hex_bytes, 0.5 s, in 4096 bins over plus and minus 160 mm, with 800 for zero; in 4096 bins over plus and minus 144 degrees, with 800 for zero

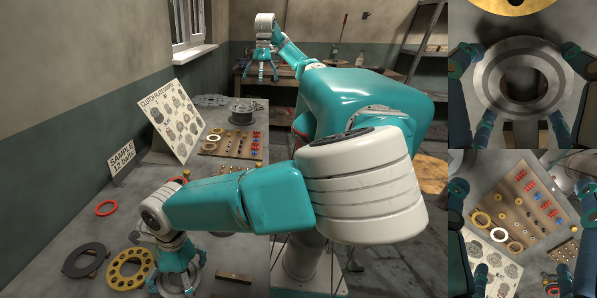R 163 214 992, 0 100 0, -12 0 -99, 126, tips 0 -72 123, 71 0 123, 0 71 123, -71 0 123. L -98 492 271, 1 100 0, -52 0 85, 93, tips 0 56 124, 54 0 123, 0 -51 124, -53 0 123. Camera 1366, 0 51 86, 100 -1 0

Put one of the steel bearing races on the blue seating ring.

7FC80080180080080000080080080080080080080080080080080080070E88B67D800806804607800800800800800800800800800800800800
